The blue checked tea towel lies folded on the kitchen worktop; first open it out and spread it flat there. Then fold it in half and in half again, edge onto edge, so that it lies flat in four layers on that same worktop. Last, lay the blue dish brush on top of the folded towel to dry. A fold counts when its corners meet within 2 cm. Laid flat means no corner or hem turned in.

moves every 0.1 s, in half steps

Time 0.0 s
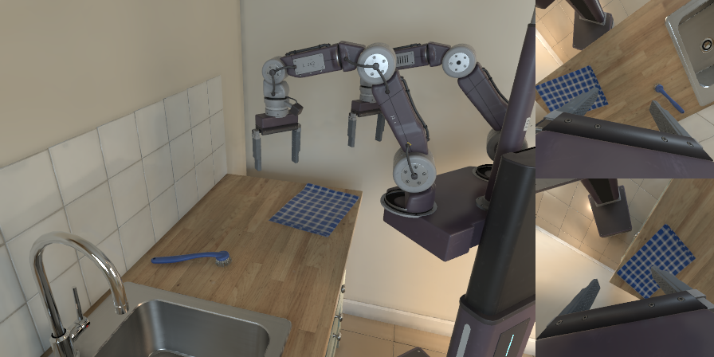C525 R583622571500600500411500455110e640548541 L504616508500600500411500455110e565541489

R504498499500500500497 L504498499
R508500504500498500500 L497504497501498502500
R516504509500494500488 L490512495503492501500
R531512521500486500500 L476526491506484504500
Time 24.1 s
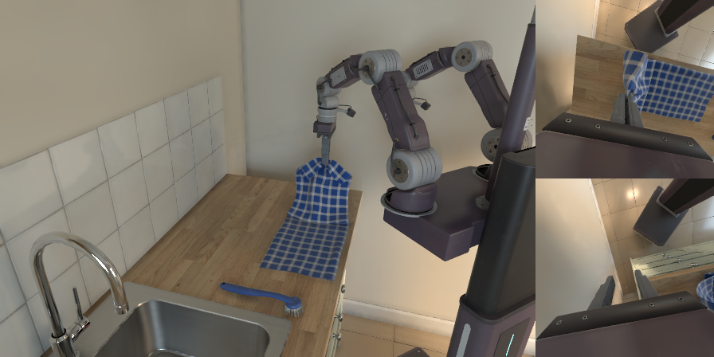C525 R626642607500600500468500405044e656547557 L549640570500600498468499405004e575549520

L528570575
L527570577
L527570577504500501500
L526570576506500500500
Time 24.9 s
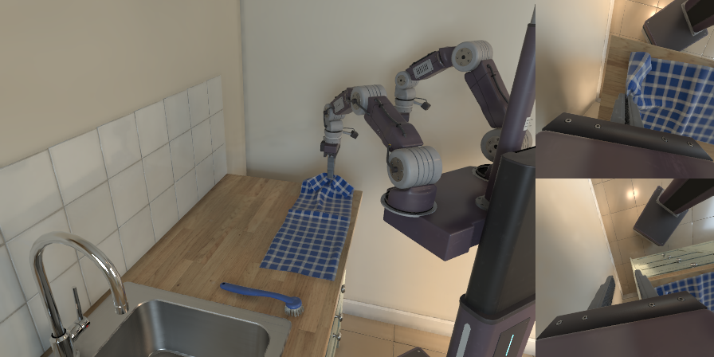C525 R626642607500600500468500405044e656547557 L561671605500600505468505405004e576579544

L522560569518500502500
L519550561518500504500
L516540552519500506500
L515532543520500508500
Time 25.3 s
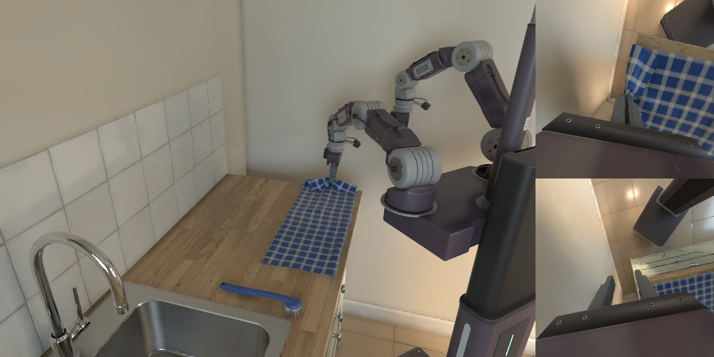C525 R626642607500600500468500405044e656547557 L565682618498599516468515406004e579591549

L511522532515500507500
L507512519510500503500
L503504508
L500500500503500501500
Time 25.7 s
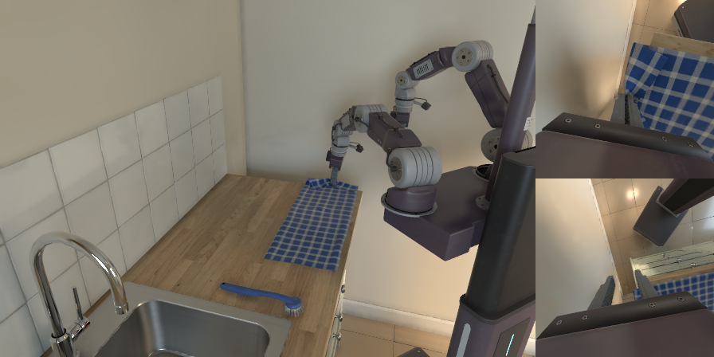C525 R626642607500600500468500405044e656547557 L567686623495597523468520408004e581593550

L499500498
hold
hold
L499498498
L499498498500500500510
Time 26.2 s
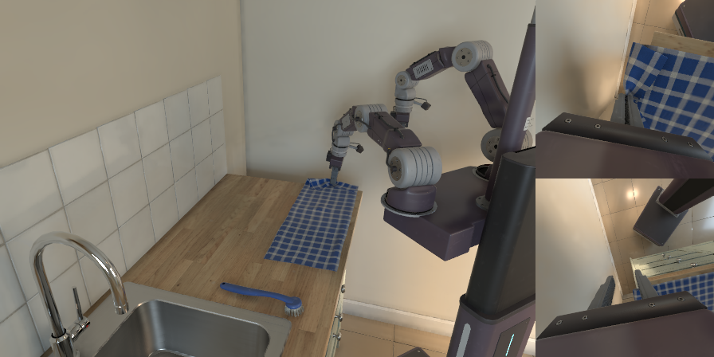C525 R626642607500600500468500405044e656547557 L567686623494597524467520408004e581593550

L499498498500500500504
L501498497500500500513
hold
L501496497
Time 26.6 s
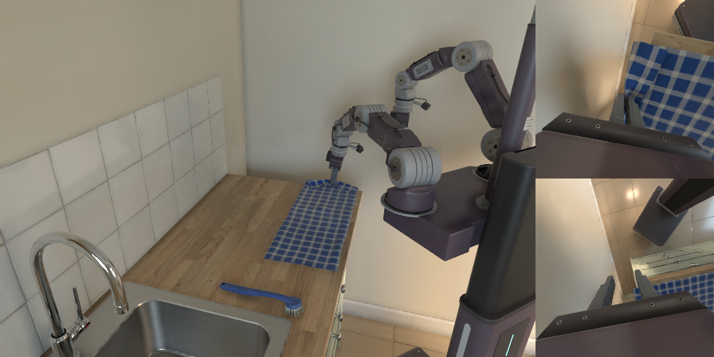C525 R626642607500600500468500405044e656547557 L567686623494597523467520408012e581593550

hold
L499496498502500499519
L499494496
L499486496500500500512
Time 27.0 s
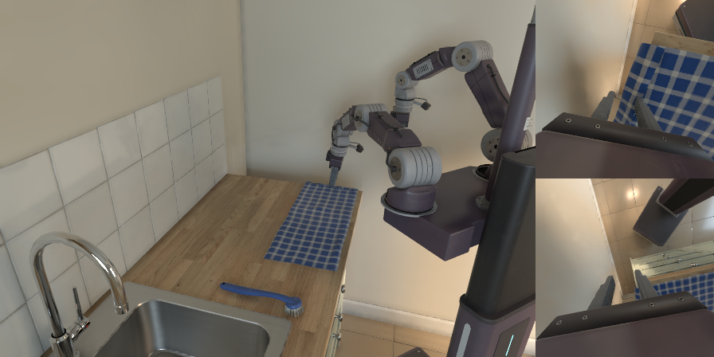C525 R626642607500600500468500405044e656547557 L567685623494597524468521408044e581592550

L499464492
L497442486500500500505
L491434467497500499500
L483440445495500498500
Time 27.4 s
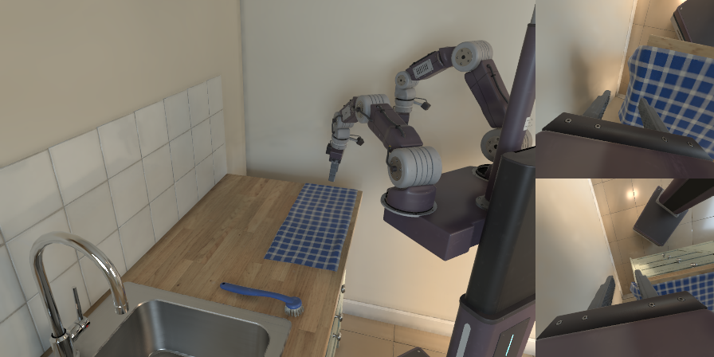C525 R626642607500600500468500405044e656547557 L566677621494597524468521408061e581583547

L474462418491500499500
L467480399489500498503
L464490392487500498500
L464492390487500498500
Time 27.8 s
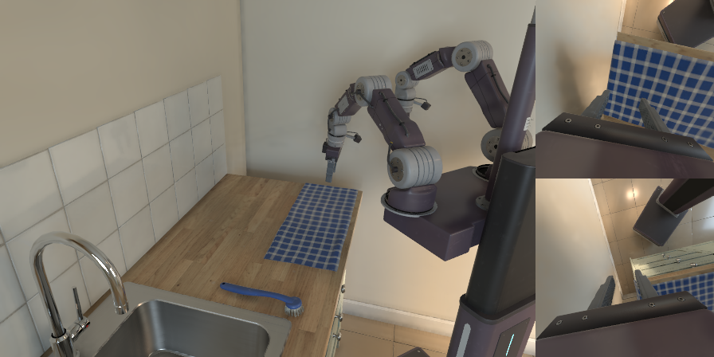C525 R626642607500600500468500405044e656547557 L560670602496598517468515407064e577567538

L465492387486500496500
L465492387486500496504
L463492388487500498500
L463492388487500498500
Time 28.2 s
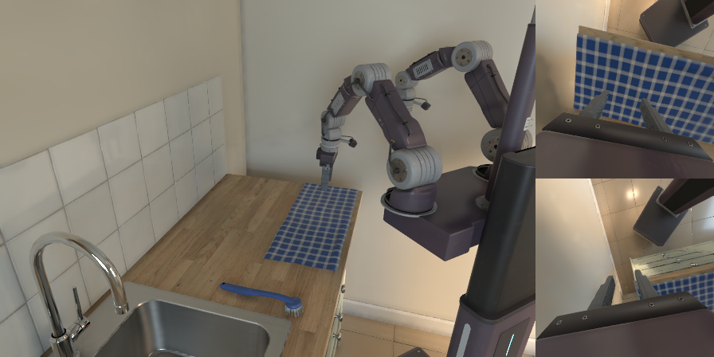C525 R626642607500600500468500405044e656547557 L552668579498600509468508406068e572558529

L463492388486500496500
L466494389486500496500
L464498390489500498500
L464502390492500496503
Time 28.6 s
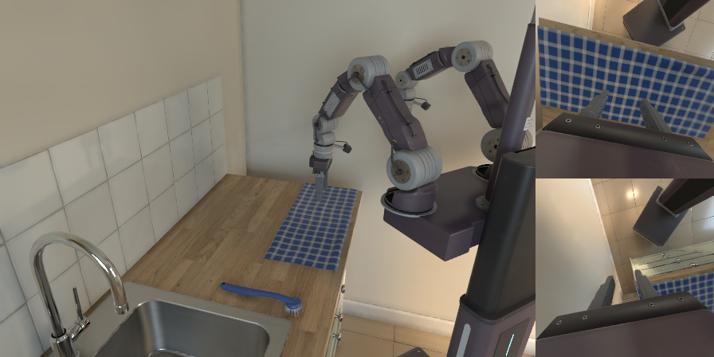C525 R626642607500600500468500405044e656547557 L544667556500600502468502405068e568551519

L462508390494500496500
L463512392494500494500
L463512392495500493500
L463512392496500495500
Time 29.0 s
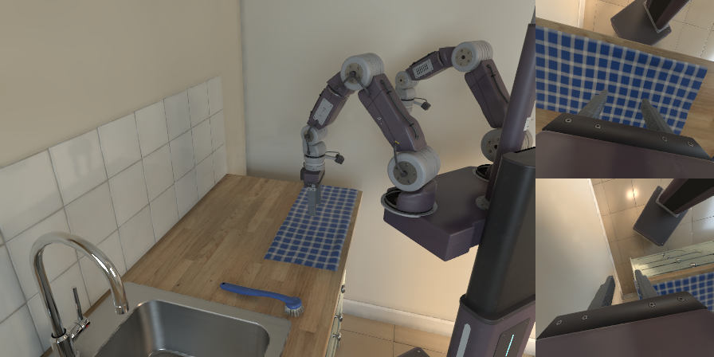C525 R626642607500600500468500405044e656547557 L536669534505600499468501405071e561549509

L463514392496500495500
L463514392494500496500
L463514392494500496500
L463512394496500495500
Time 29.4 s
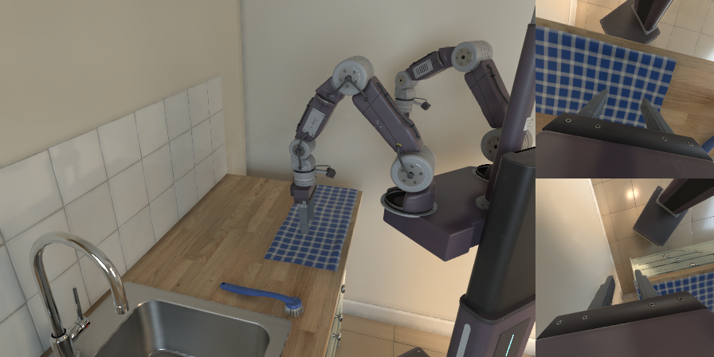C525 R626642607500600500468500405044e656547557 L528672512509600498468501405071e553550499

L464512396496500495500
L467512404496500495500
L474510424
L483506451496500499500
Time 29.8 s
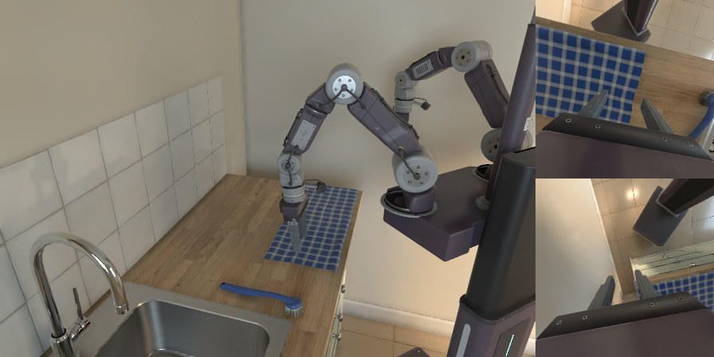C525 R626642606500600500468500405044e656547557 L521675493513599497468502405071e546553489

L493502475
hold
hold
hold
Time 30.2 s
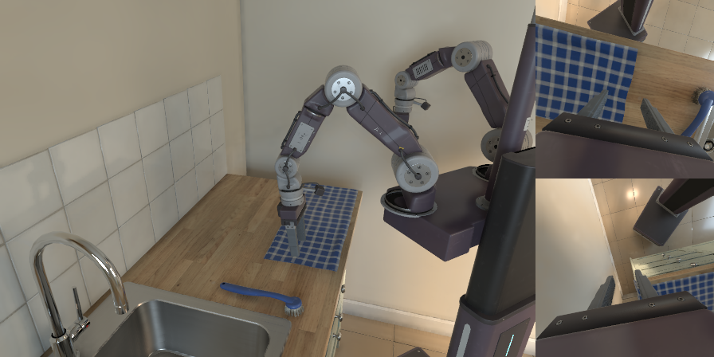C525 R626642606501600500468500405044e656547557 L520675490513599496468500405071e545554487

hold
R490502497 L507504508
R475506496501500502497 L513514519
R449514492 L519528531
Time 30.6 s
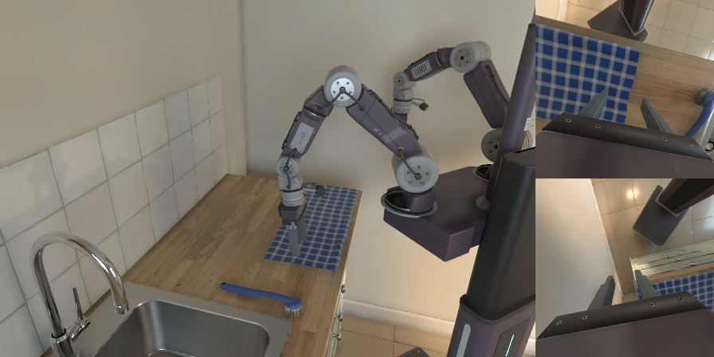C525 R623643606500600500468500405041e655548557 L521677491513599495468500405071e544554489

R427520491 L521540537
R414524490 L516544528
R409524487498500501496 L510542516
R411524487 L504534505
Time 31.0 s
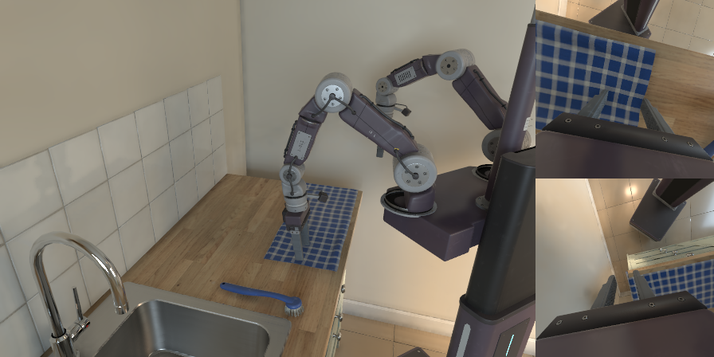C525 R606648604501600500468500405037e644555560 L524686497513599495468499405071e540560494

R420522488 L503522501
R442516491 L504512499
R464510494 L504508499500500500497
R482504498
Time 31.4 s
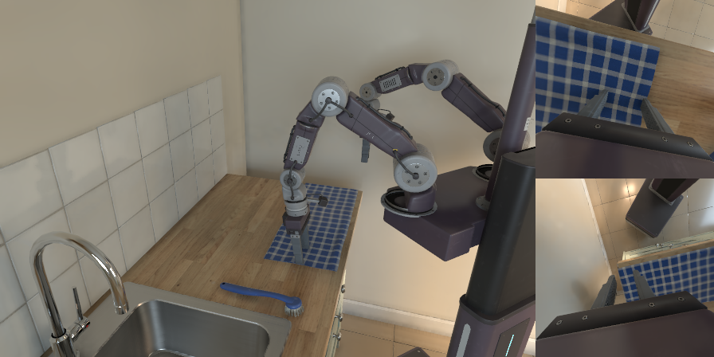C525 R593652602501600499468500405037e636562561 L524688498513599495468499405071e539562495

hold
hold
hold
hold
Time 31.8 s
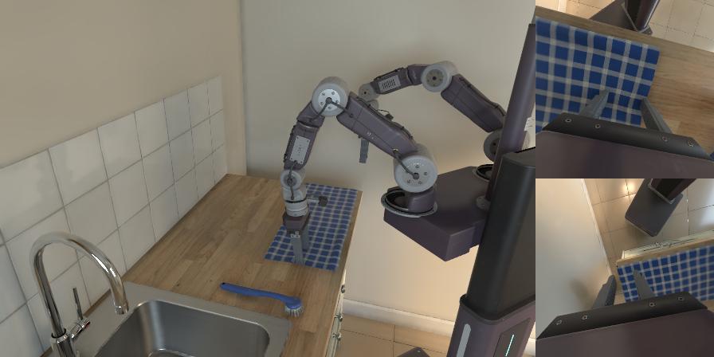C525 R592652602500600499468500405037e636563561 L524688498513599495468499405068e539562495

hold
hold
R500498500
R497498499
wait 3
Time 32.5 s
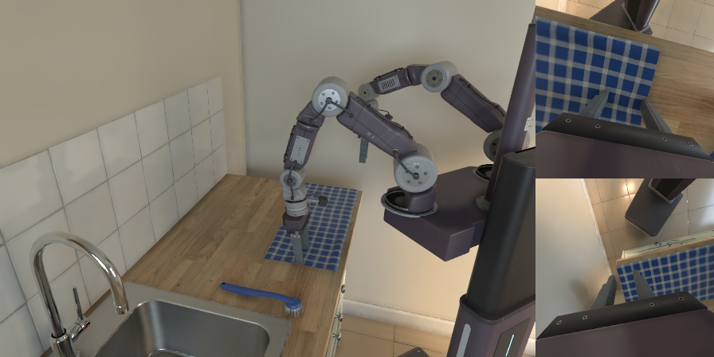C525 R591652602500600499468500405037e635563561 L524688498513599495468499405068e539562495

R490504501504500505500 L500508489
R475510502504500511500 L497508480502500499500
R457520504506500517500 L493508462
R439530506509500525500 L488508447501500502503
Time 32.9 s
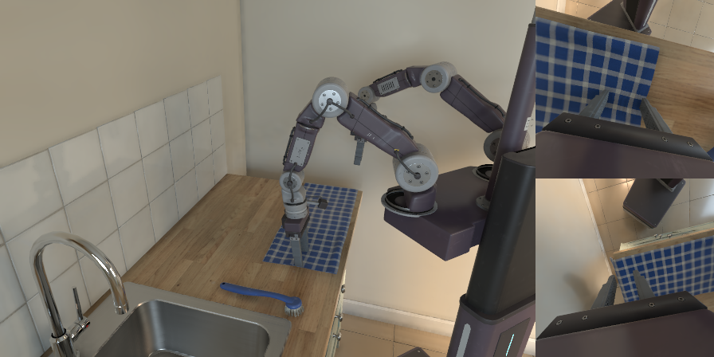C525 R585655604491600503468500405037e635564561 L523688493512599496468500405068e538562492

R426534507511500530500 L485508438501500502503
R420538507512500534500 L483508432501500502500
R418538507512500536500 L481508433501498502497
R419536509512500536500 L481508433501500502500
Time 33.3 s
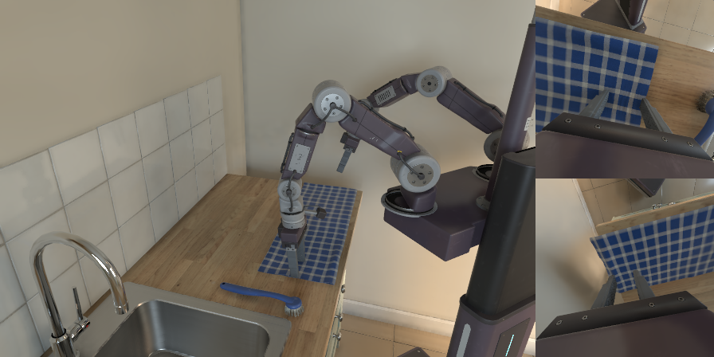C525 R568664605468594510468500405037e632567562 L519688480510599497468500405067e537562483

R419534511512500536500 L484508436501500502500
R420536509512500534500 L488508441501500502500
R424534507512500534500 L491508455
R429530510511500532500 L493508468500500500500
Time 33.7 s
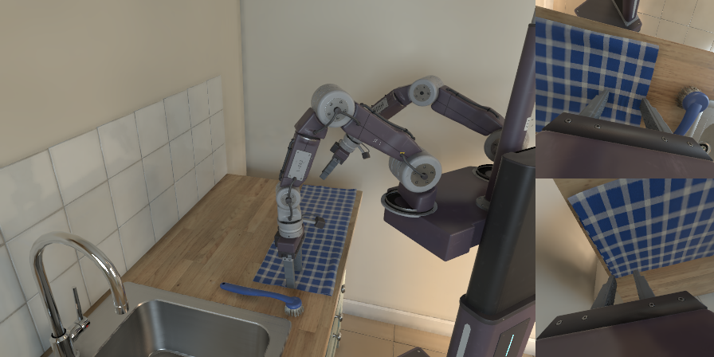C525 R552671607447583517468499405037e628575563 L516688470508600497468500405067e537563475

R448522510509500525500 L499508484500500500503
R467512507507500514500
R482504504505500507500
R494500500501500504500
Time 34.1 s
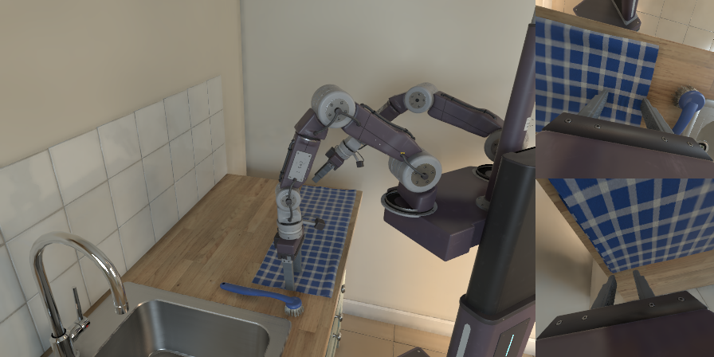C525 R546674609440577520468500405037e625581564 L515688469507600497468500405070e537563473

L503508497
hold
hold
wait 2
L503498497
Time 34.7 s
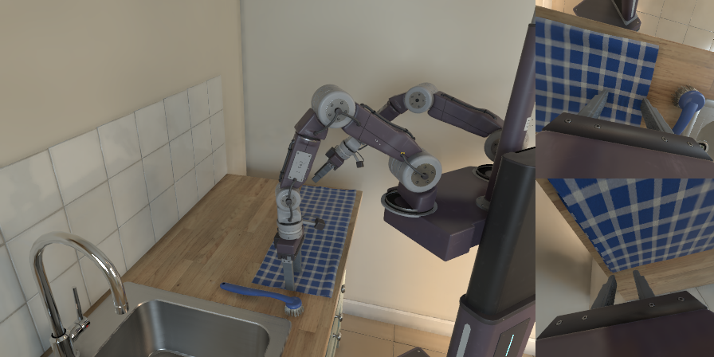C525 R546674609439577520468500405037e625581564 L515688469507600497468500405070e537563473

L499486498499500498490
L484470503500500500490
L468458511501500504482
L448458520502500506500
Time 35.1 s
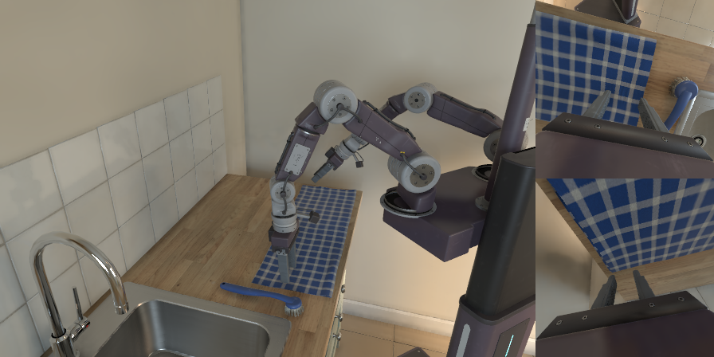C525 R545674609439577520468500405037e625581564 L510682470506600497468500405060e539560475

L430466524503500508480
L422476525503500508500
L428482523503500508496
L447486518505500507500
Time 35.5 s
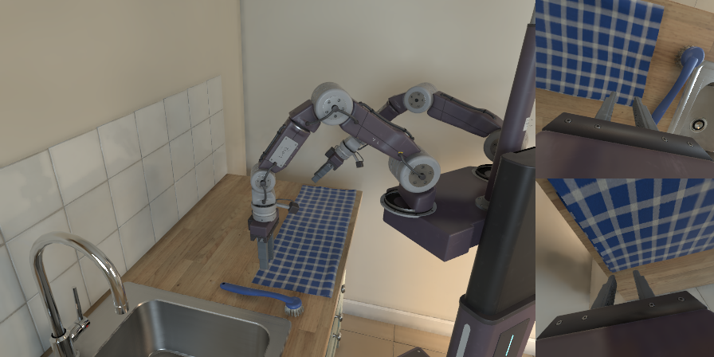C525 R545674609439577520468500405037e625581564 L494678475502600499468500405036e537562478

L468488511
L487492505
hold
hold
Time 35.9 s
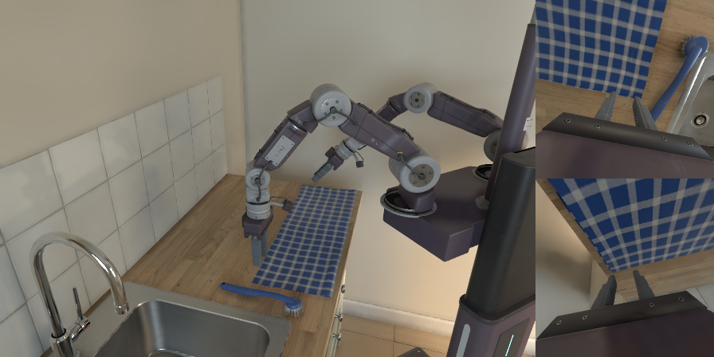C525 R545674609439577520468500405037e625581564 L491677476501600500468500405036e536563478

hold
R489504504501500502500 L504506499
R474510511502500506500 L504514499
R456522520503500508500 L504522501
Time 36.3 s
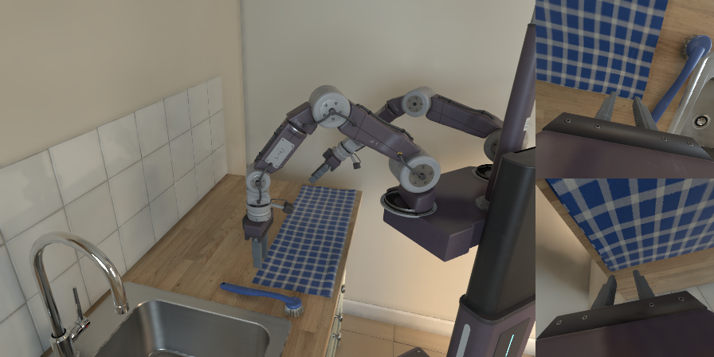C525 R541676610438575521468500405037e624584565 L491679476501600500468500405036e535564478

R443530524503500509500 L503526501
R452540521503500508500 L504524501
R471542514502500506500 L503516501
R489536506 L504508501
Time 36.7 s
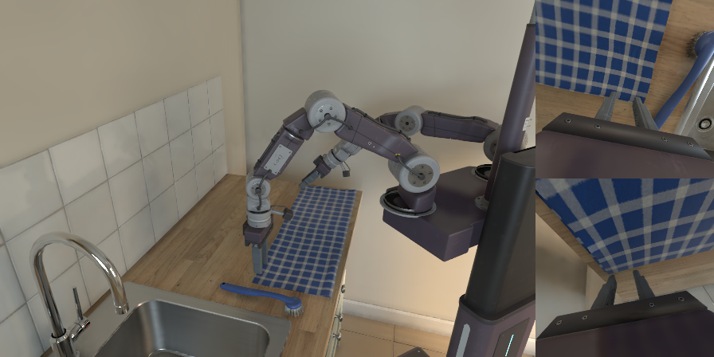C525 R533684614435573522468500405037e621600566 L491684477501600500468500405036e533567478

R498526501
R502516499
R504508499501500502497
R504508499500500500508
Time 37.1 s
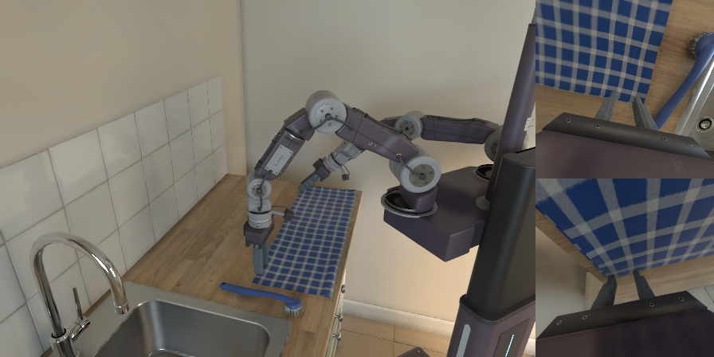C525 R532687614434571522468500405037e621605566 L492684477500600500468500405036e533567478

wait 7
L501498502
hold
hold
hold
R506508498499500498490
R506508498499500498490
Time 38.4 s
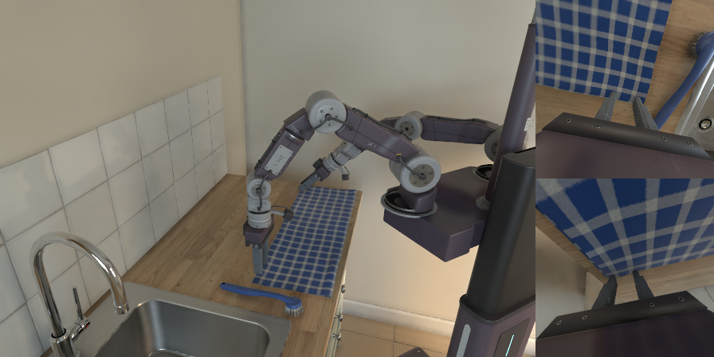C525 R532687614434572522468500405035e621605566 L492684477500600500468500405036e533567478

R506508498499500498490
R506508498499500498490
R506508498500500500490
R505508496500500500490
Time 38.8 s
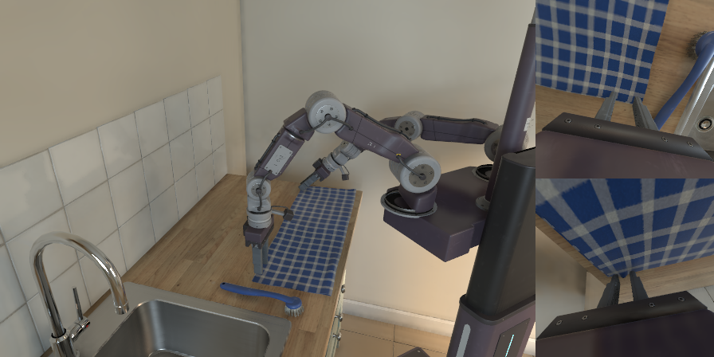C525 R532687614434571523468500405016e621605566 L492684477500600500468500405036e533567478

R506508498499500498492
R506508498499500498492
hold
R506508498497500499495
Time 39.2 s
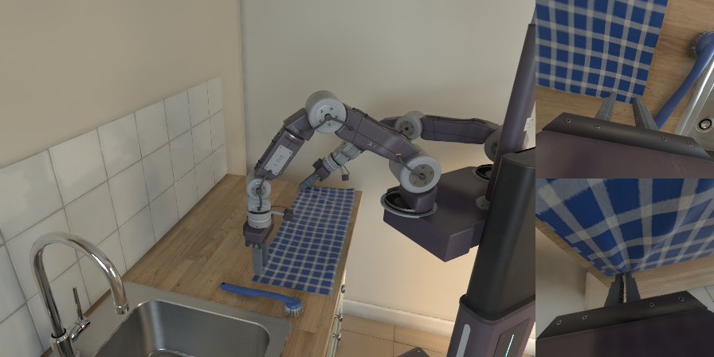C525 R532687614434571523468500405007e621605566 L492684477500600500468500405036e533567478

hold
hold
hold
hold
R506504494 L501504502
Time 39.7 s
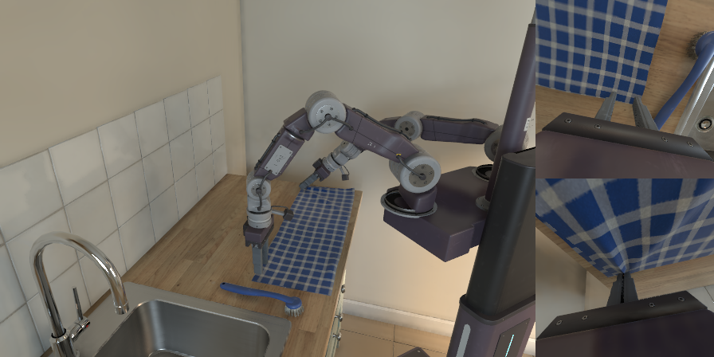C525 R532687614434571522468500405002e621605566 L492684477500600500468500405036e533567478

R504500488 L501510502
R502494482 L503518501
R503488478 L504522499
R503484478 L503520497
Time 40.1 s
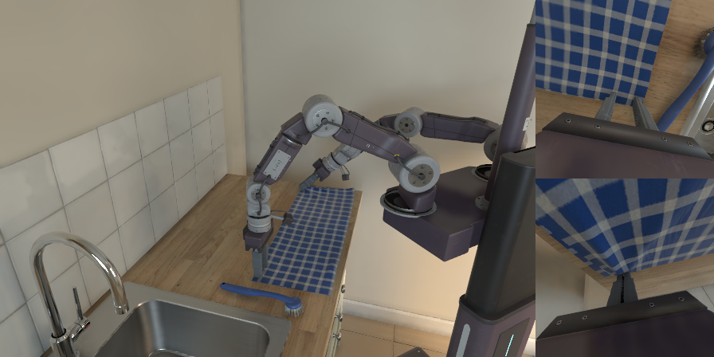C525 R532685611434572522468500405002e620601565 L491688477501600500468500405036e532570478

R505488483 L503512497
R506492492 L504508499
hold
L502508499
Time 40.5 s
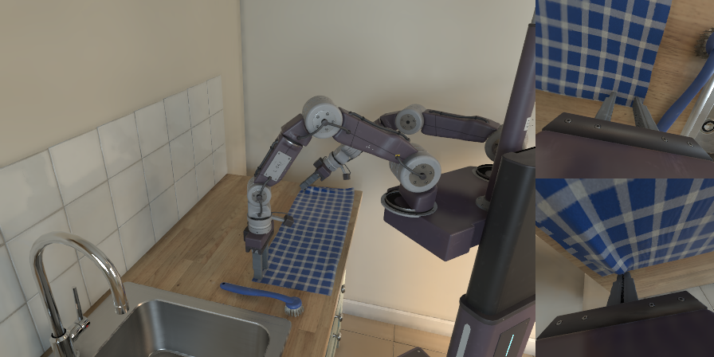C525 R532684610434572522468499405002e620599564 L491689477500600500468500405036e531571478

hold
L502508499500500500500
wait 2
L504508499500500500490
L504508499500500500490
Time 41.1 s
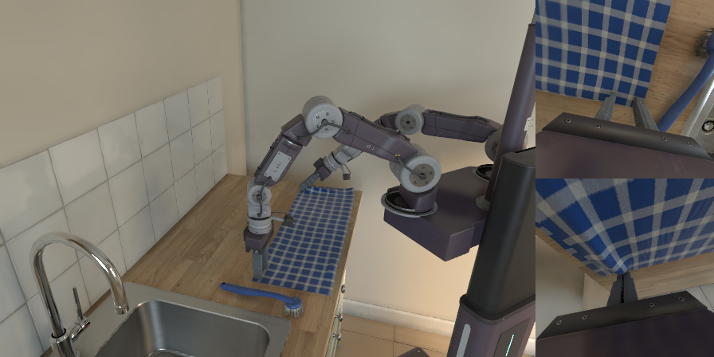C525 R532684610434572522468499405002e620599564 L491689477500600500468500405036e531571478

L502508499500500500490
L504508499500500500490
L504508501500500500490
L504508501499500498490
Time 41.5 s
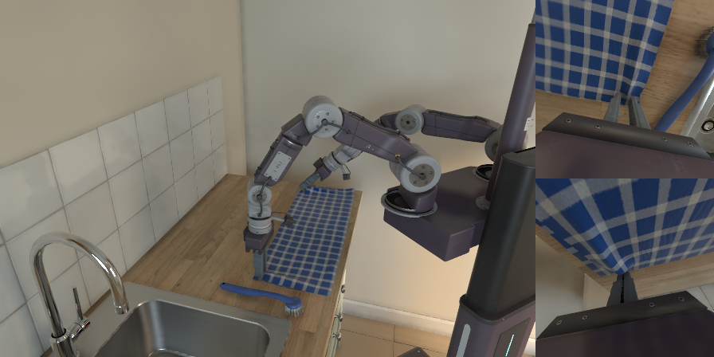C525 R532684610434572522468500405002e620599564 L491689477500600500468500405013e531570478

L504508501499500498491
L504508499500500500494
L504508499500500500494
hold
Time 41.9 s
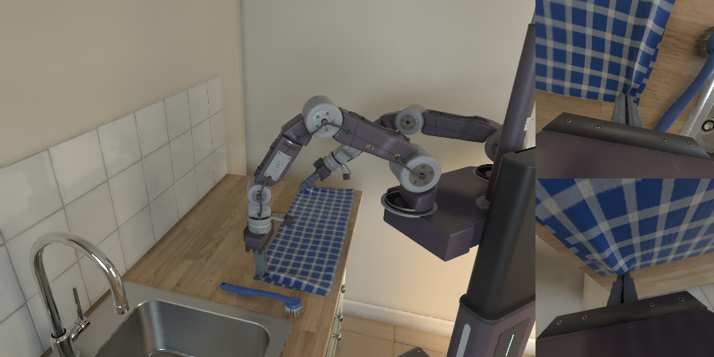C525 R532684610434572522468499405002e620599564 L491689477500600500468499405003e531570478

hold
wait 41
R504490501 L508496499
R509480501 L515482499
R518468502 L521460499
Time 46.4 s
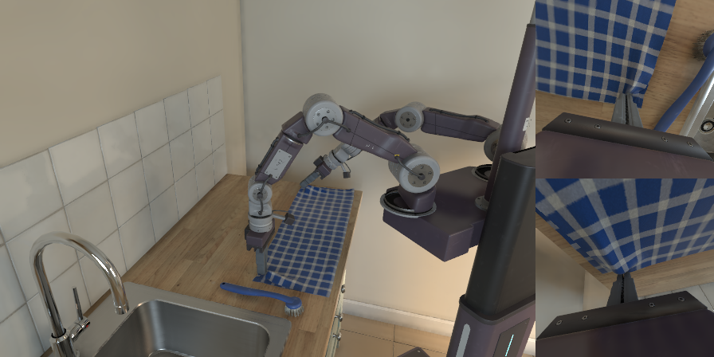C525 R533682610434572522468500405002e620597564 L493686477500600500468500405002e532569478

R527460503 L527440499
R527462503 L527444499
R520474502 L519462500
R510488499 L508482499
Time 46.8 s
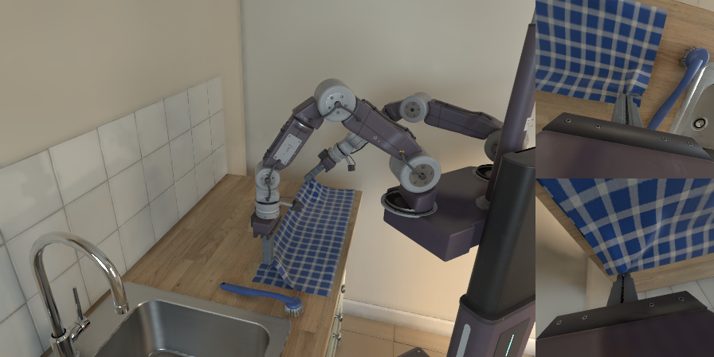C525 R537675611434572522468499405002e622589565 L497677477500600500468499405002e538560479

hold
hold
hold
hold
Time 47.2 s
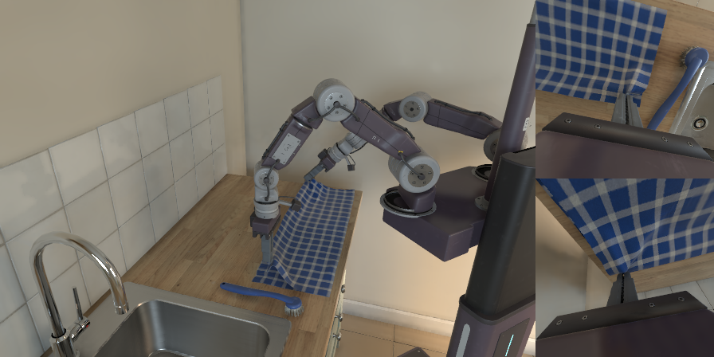C525 R536675611434572522468500405002e622588565 L497677477500600500468500405002e538560479

hold
hold
R504498501 L503498497
hold
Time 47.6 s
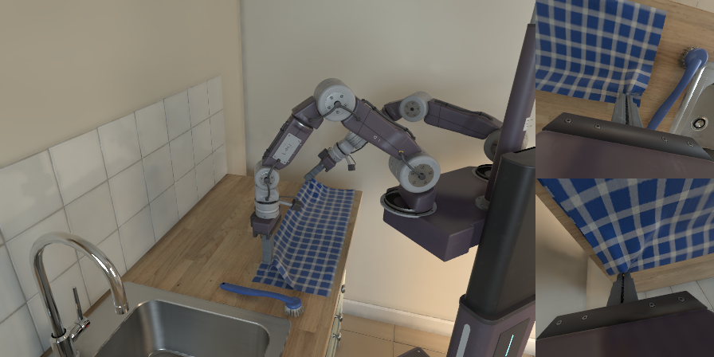C525 R537675611434572522468499405002e623588565 L497677477500600500468500405002e539560479

R506498498
hold
R504498499 L504498499
hold
hold
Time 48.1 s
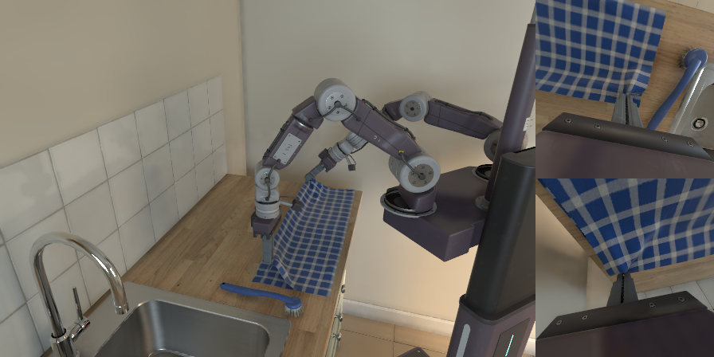C525 R537675611434572522468500405002e623588565 L497677477500600500468500405002e539560478

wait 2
L504496499
R509494495501500496500 L508492497
R514488493499500490500 L513486495
R524478490499500484500 L522478490
